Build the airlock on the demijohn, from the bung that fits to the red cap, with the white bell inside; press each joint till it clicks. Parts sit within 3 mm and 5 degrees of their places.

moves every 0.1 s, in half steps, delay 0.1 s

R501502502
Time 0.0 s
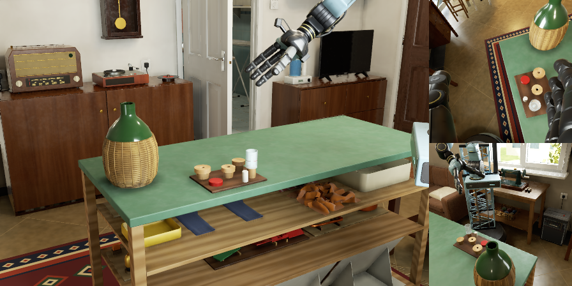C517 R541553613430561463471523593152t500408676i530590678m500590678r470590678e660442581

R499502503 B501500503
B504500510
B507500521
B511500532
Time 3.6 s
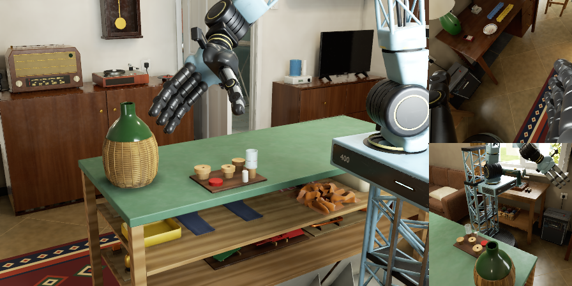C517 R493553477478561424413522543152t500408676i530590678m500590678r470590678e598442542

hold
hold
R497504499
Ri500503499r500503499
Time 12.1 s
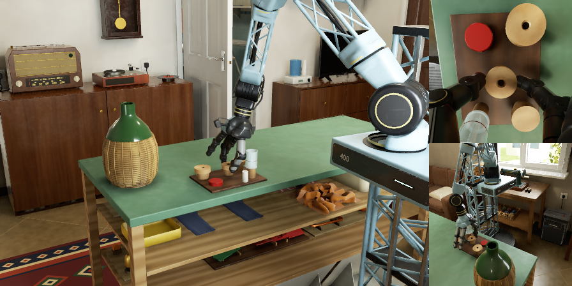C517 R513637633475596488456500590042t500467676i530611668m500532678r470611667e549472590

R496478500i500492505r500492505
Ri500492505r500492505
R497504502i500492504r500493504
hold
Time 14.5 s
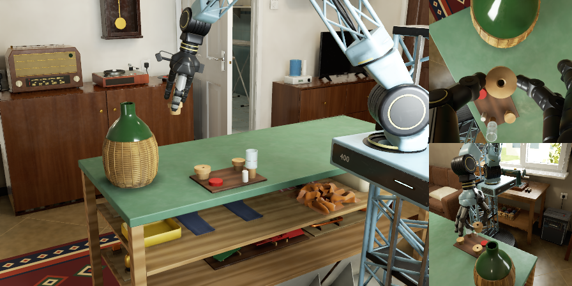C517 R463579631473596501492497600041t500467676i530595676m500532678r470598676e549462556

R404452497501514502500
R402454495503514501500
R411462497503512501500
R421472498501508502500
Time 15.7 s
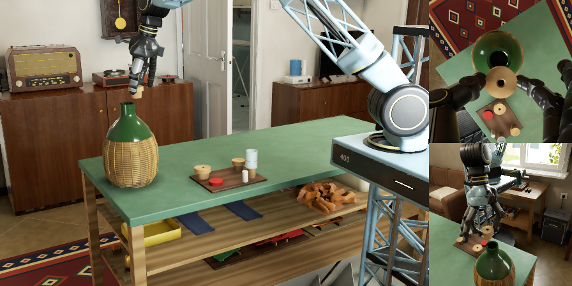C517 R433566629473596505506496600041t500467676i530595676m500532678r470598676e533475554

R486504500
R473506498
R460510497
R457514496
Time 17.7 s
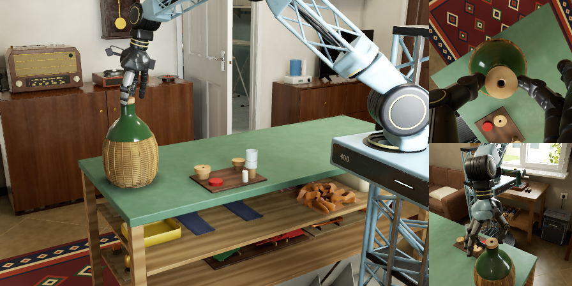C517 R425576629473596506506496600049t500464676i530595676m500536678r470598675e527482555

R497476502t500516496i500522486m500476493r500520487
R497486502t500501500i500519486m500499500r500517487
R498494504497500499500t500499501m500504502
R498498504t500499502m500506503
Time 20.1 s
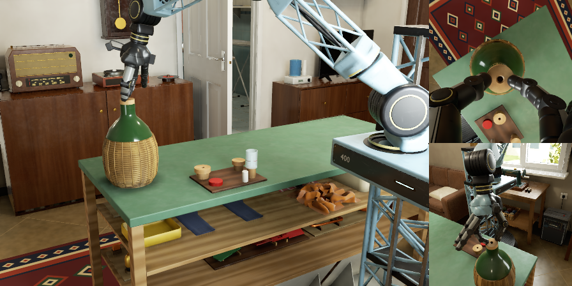C517 R425572629472596506506495600024t500474676i530625657m500522678r470623658e527481556

R495494503
Rm500502500
Rm500498498
Rm500496498
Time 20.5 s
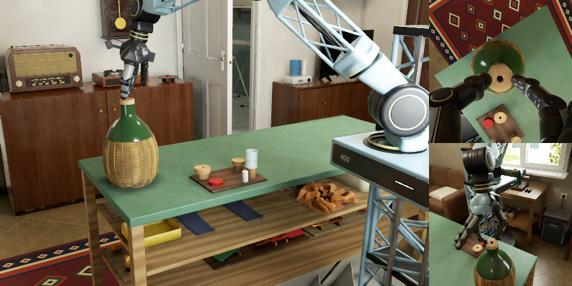C517 R425570629473596505506497600030t500474676i530625657m500527681r470623658e528481556

R500502500m500497498
R509500499500502500500t500496500m500502499
R524500497500504500500t500493499m500507499
R546504497500506500500t500490500m500510500
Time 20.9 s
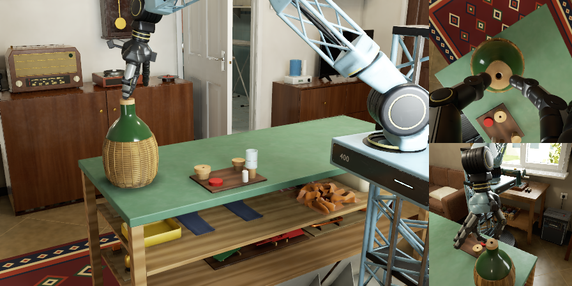C517 R427570630472596505507497600029t500473676i530625657m500525678r470623658e529480556

R566514503500510500500t500489500m500511500
R583522507500512500500t500491500m500509500
R594528507499516498500
R600530505499518498500
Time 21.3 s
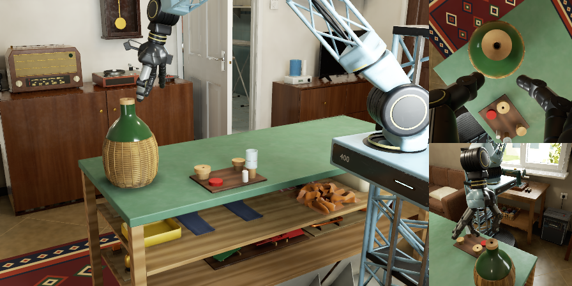C517 R442572629472596507514497599052t500462676i530625657m500537678r470623658e536472552

R601532507499520498500e567446460
R600532505499520498500
R599534504499520498500
R599534504499522498500
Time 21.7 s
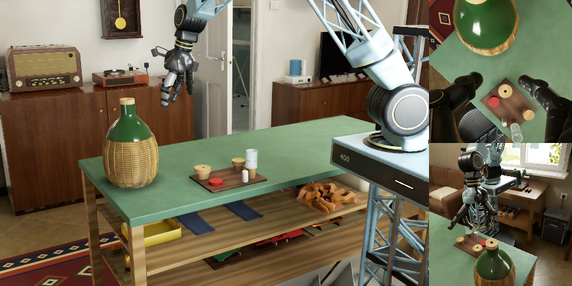C517 R464578630473596510528498596056t500460676i530625657m500539678r470623658e547463548

R600534505500522496500
R599536504500522496500
R598536505499522498500
R598538505499522498500
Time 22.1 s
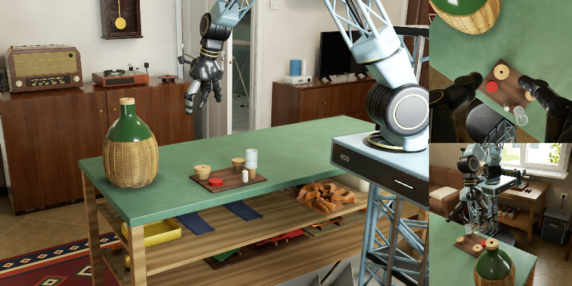C517 R486585631475596514543499590056t500460676i530625657m500539678r470623658e556457546

R599540506499522498500
R595544504499522498500
R595548504499522498500
R593552505499520498500
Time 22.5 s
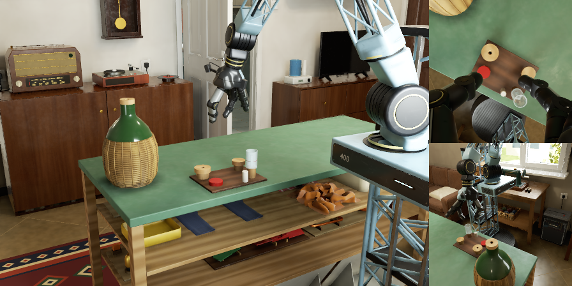C517 R504591631476596516555500583056t500460676i530625657m500539678r470623658e565452547

R590556504499518498500
R584562506499518498500
R573568503499516498500
R554568504501512497500
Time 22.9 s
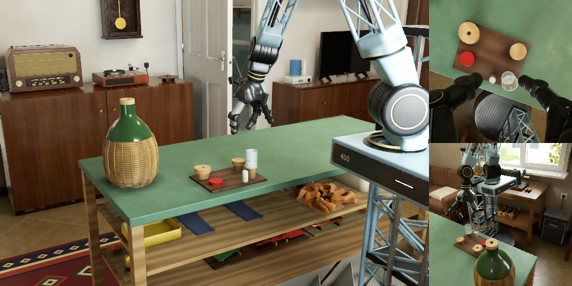C517 R524602632478596518566501575056t500460676i530625657m500539678r470623658e569451552

R535562504501508497500
R518550503
R507534503500502500500
R500518500
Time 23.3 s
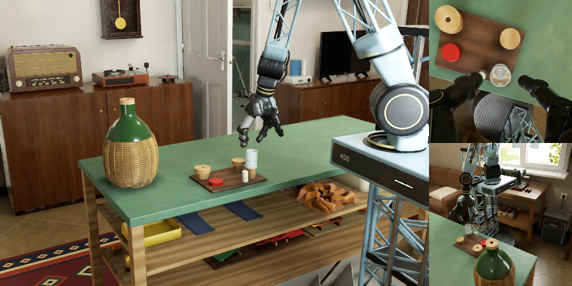C517 R533615632481596520571500570056t500460676i530625657m500539678r470623658e566453561

hold
hold
hold
R498514504
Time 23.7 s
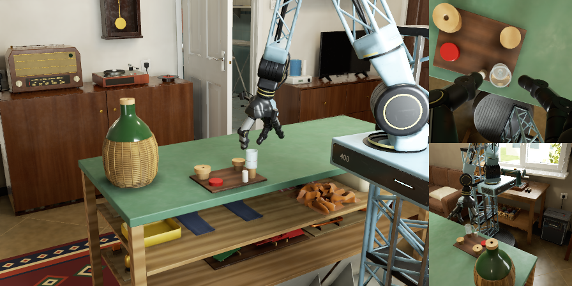C517 R533616632480596520571500570056t500460676i530625657m500539678r470623658e566453563

R497526502
R495540503e504502521
R495546503e500506526
R498548501e499508529
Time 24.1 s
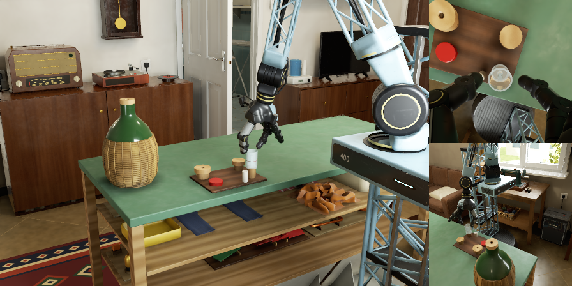C517 R533622633481596520571500570056t500460676i530625657m500539678r470623658e564455567

R498542501
R497530502
R495518503
R495508503
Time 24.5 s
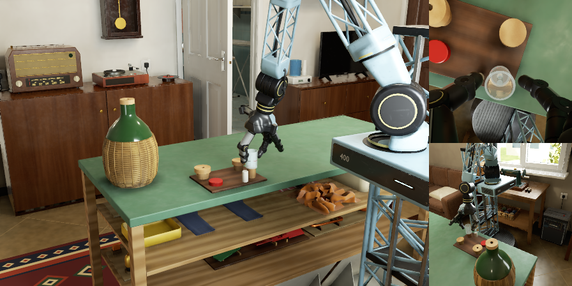C517 R533630632481596520571500570056t500460676i530625657m500539678r470623658e560459575

hold
hold
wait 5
R494500502t500504500m500496500
R494500499t500505500m500495500
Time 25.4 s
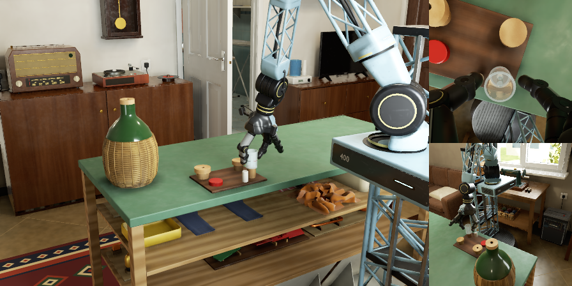C517 R533630632480596520571500570056t500460676i530625657m500539678r470623658e560460576

Rt500505500m500495500
Rt500505500m500495500
Rt500505500m500495500
R495500503t500505500m500495500
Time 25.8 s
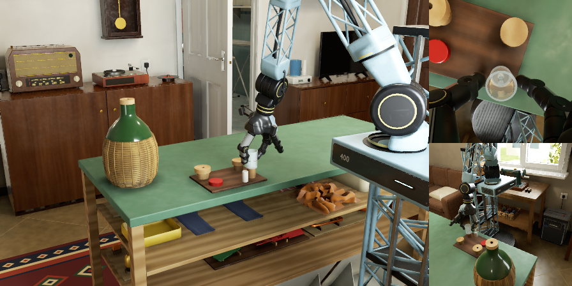C517 R533630632480596520571500570044t500465676i530625657m500533678r470623658e560460576

Rt500505500m500495500
Rt500502500m500499500
Rt500510497i500497502m500485495r500499500
Rt500520493i500494505m500470488r500496503
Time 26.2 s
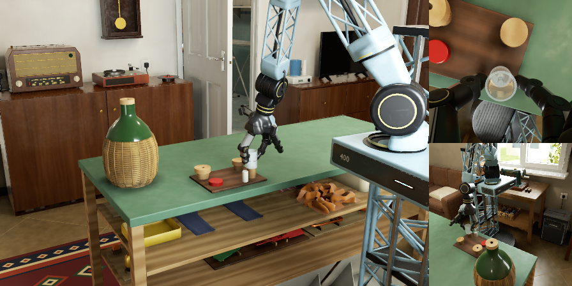C517 R533630632480596520571500570038t500468676i530625657m500530678r470623658e560460576

Rt500528489i500493506m500459481r500493506
R497498502i500492506r500494505
R497490502i500492506m500460482r500495504
R497480502i500492506r500495504
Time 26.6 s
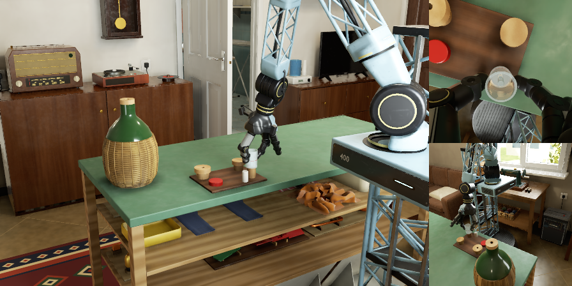C517 R533630632480596520571500570034t500471675i530616664m500528677r470614666e560460576

R497470502i500492505
R496462500i500492505r500497502
R496460500i500492505
R497466502i500492505
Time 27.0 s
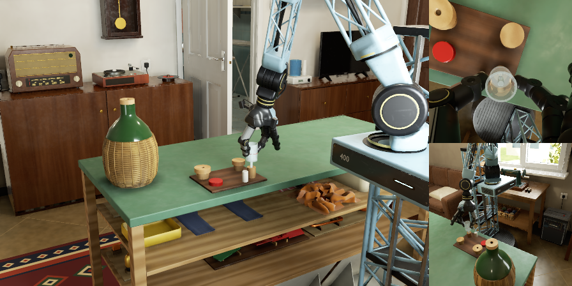C517 R533623632480596520571500570034t500471675i530606670m500528677r470607671e562457570

R497482502i500492504r500501499
hold
hold
Ri500497501
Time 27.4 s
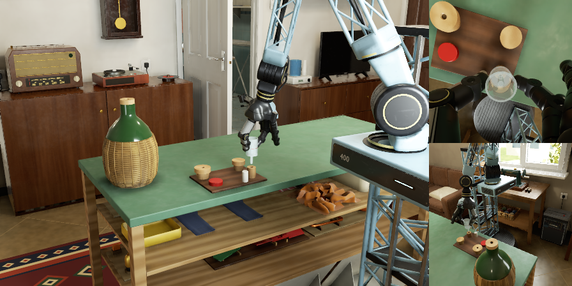C517 R533619632480596520571500570034t500471675i530597675m500528677r470604673e564455564

hold
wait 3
R496490500
R494474502497500499500
R486454500494500502500
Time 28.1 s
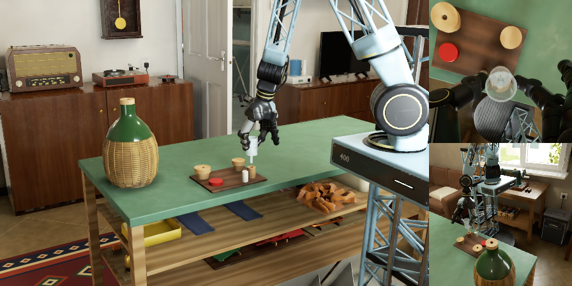C517 R533618632480596520571500570034t500471675i530595676m500528677r470603673e564454563

R472440501492500503500
R454426503490500504500
R439422501489498502500
R425424500489498502500
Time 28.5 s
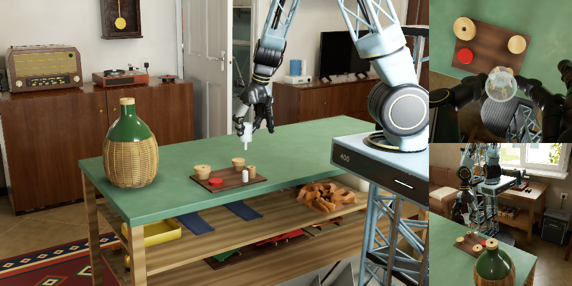C517 R526603632478597514571506570034t500471675i530595676m500528677r470603673e568451555

R415430500489500502500
R407436499490500504500
R405440499490498504500
R401444496492498503500
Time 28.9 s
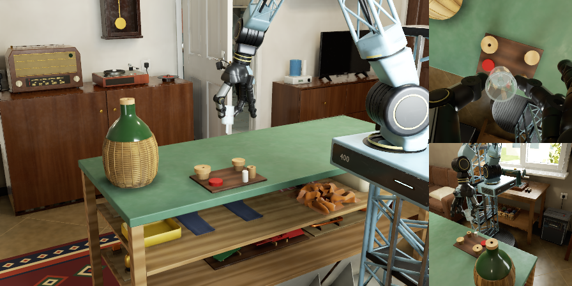C517 R509587631476597507571512570034t500471675i530595676m500528677r470603673e568451549

R399446498
R396450497498498501500
R395452495
R395456495503498501500
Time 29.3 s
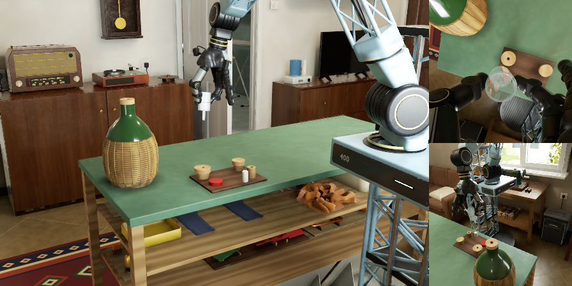C517 R489575630476597504570514570034t500471675i530595676m500528677r470603673e561454546

R394456496504498500500
R392458495506498498500
R391458493509500499500
R391460493511500498500
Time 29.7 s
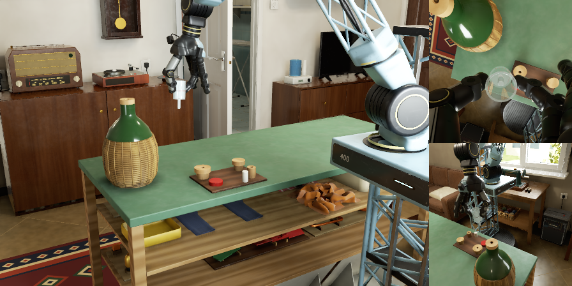C517 R467566629477597507569511571034t500471675i530595676m500528677r470603673e551460543

R393460492511498498500
R392464495511498498500
R394468496511500498500
R405476499511500498500
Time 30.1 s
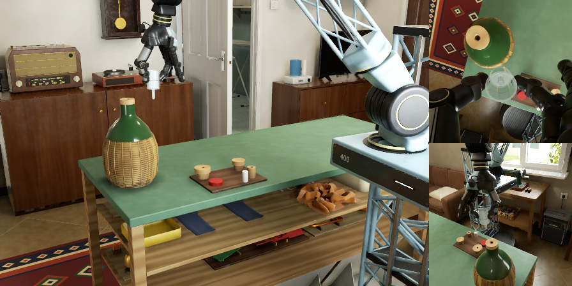C517 R448557627479597514569505572034t500471675i530595676m500528677r470603673e540469540

R418486502508500497500
R441500504504500500500
R462510500
R482510502
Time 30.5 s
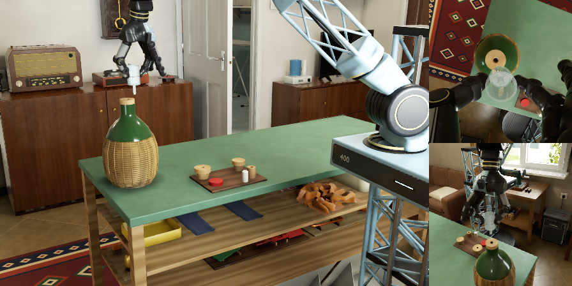C517 R431554626482596519569499572034t500471675i530595676m500528677r470603673e529478541

hold
hold
R497502502
hold
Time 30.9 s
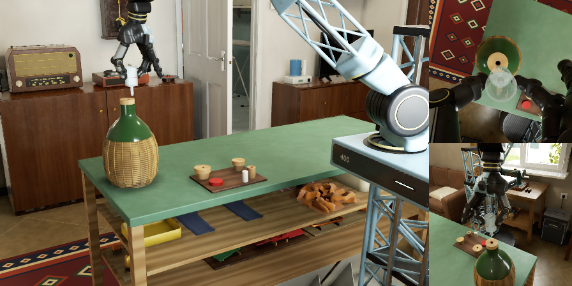C517 R430555626481596519569499572034t500471675i530595676m500528677r470603673e528479542

hold
hold
R498502504
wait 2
R497502502
hold
R492502505
R484504508
R475508513
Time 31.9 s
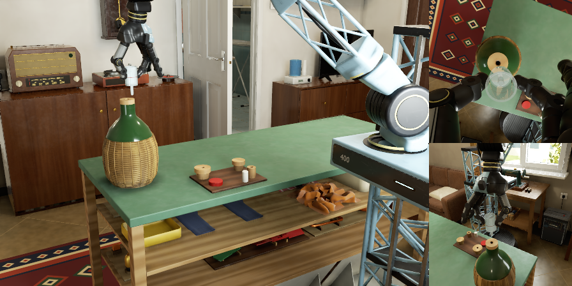C517 R430554626481596520569499572034t500471675i530595676m500528677r470603673e528479542

R471510514
R475514513
R485518507e505494471
R492522503
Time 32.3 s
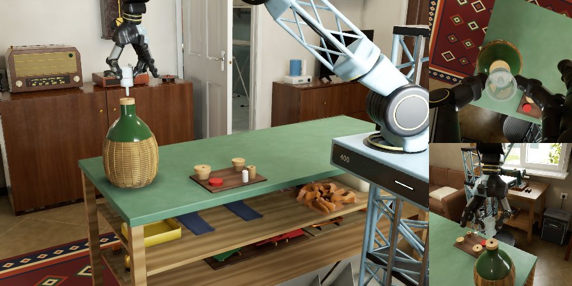C517 R425556629481596519569499572034t500471675i530595676m500528677r470603673e525483545

R496520500
R497516502
hold
hold
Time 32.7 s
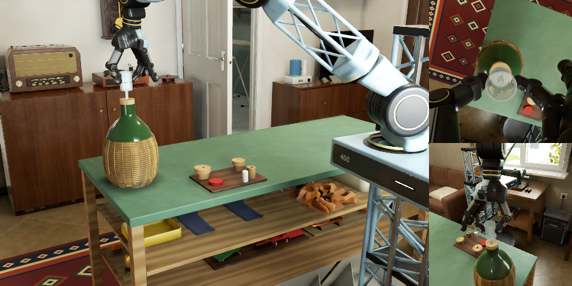C517 R425559629481596519569499572034t500471675i530595676m500528677r470603673e523485545

hold
hold
R496510500
R497520502
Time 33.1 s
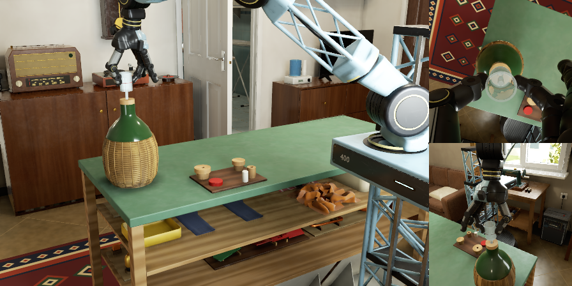C517 R425559629481596519569499572034t500471675i530595676m500528677r470603673e523485545

R497528502
R497530502
R498528501
R497524502
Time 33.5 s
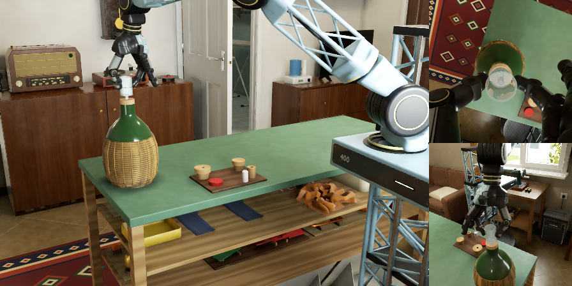C517 R425564629481596519569499572034t500471675i530595676m500528677r470603673e522486544

R497522502
R497520502
R497522502
R497528502
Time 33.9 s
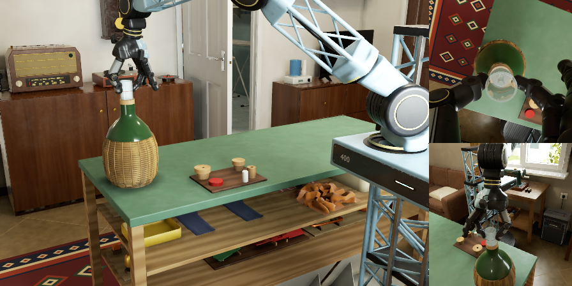C517 R425567629480596520569499572034t500471675i530595676m500528677r470603673e522486544

R497532502
R495532503
R495532503
hold
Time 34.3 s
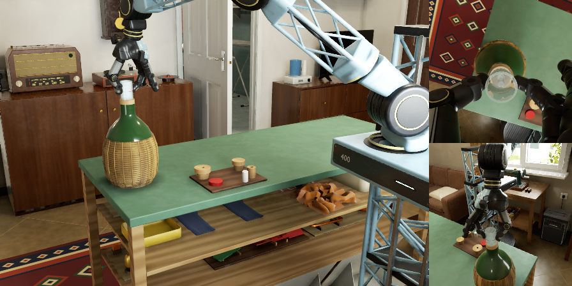C517 R425567629480596520569499572034t500471675i530595676m500528677r470603673e522486544

hold
R495522503
R495510503
R495502503
R495496503
R497494502
